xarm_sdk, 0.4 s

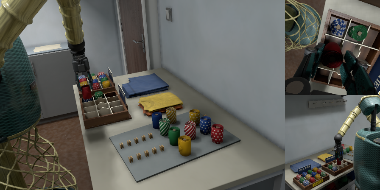R 402 152 163, 0 0 -100, 96 27 0, 48. Base. Camera 721 -1089 630, -1 91 -41, 100 -3 -9
arm.set_servo_cartesian([401.5, 151.7, 163.0, 179.8, -0.2, 105.6])
arm.set_gripper_position(361)
base.move(0.0, 0.0, 0.0)

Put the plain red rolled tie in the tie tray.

arm.set_servo_cartesian([401.4, 152.5, 154.7, 179.8, -0.2, 105.5])
arm.set_gripper_position(334)
base.move(0.2, 0.0, 0.0)
